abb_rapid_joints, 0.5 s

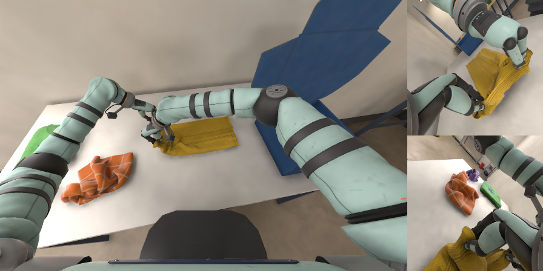R joints 95 9 -91 69 114 -42 -7, 434 200 87, 0 0 -100, 0 100 0, 1, tips 12 23 104, 17 36 103, 4 37 105. L joints 47 46 -23 79 117 -95 -27, 545 229 98, 1 -7 -100, -21 98 -7, 0, tips 12 -29 105, 18 -40 105, 3 -40 104. Torso joints 248. Base. Head 0 48. Camera 134 1 563, 57 0 -82, 0 -100 0
T_ROB_R: MoveAbsJ [95.3,9.4,-90.8,69.3,114.5,-41.9,-7.4], vmax, fine, tool0;
T_ROB_R: g_MoveTo 1.0;
T_ROB_R: Set_thumb [12.0,22.9,104.0];
T_ROB_R: Set_index [17.4,36.3,103.4];
T_ROB_R: Set_middle [3.7,36.6,104.7];
T_ROB_L: MoveAbsJ [46.6,45.7,-22.6,78.8,117.3,-95.1,-27.5], vmax, fine, tool0;
T_ROB_L: g_MoveTo 0.0;
T_ROB_L: Set_thumb [11.9,-29.5,105.0];
T_ROB_L: Set_index [18.5,-40.2,104.9];
T_ROB_L: Set_middle [2.8,-40.2,104.3];
Set_torso [247.6];
Set_base [0.0,0.0,0.0];
Set_head [0.0,47.9];

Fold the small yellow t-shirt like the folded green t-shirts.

T_ROB_R: MoveAbsJ [96.6,12.0,-90.1,72.2,115.2,-42.9,-6.3], vmax, fine, tool0;
T_ROB_R: g_MoveTo 0.0;
T_ROB_R: Set_thumb [17.0,59.3,86.8];
T_ROB_R: Set_index [14.2,16.6,90.4];
T_ROB_R: Set_middle [4.7,26.0,97.9];
T_ROB_L: MoveAbsJ [48.6,45.9,-23.4,79.8,117.7,-95.5,-24.7], vmax, fine, tool0;
T_ROB_L: Set_thumb [18.1,-66.9,84.0];
T_ROB_L: Set_index [13.5,-16.4,90.3];
T_ROB_L: Set_middle [4.5,-30.2,97.9];
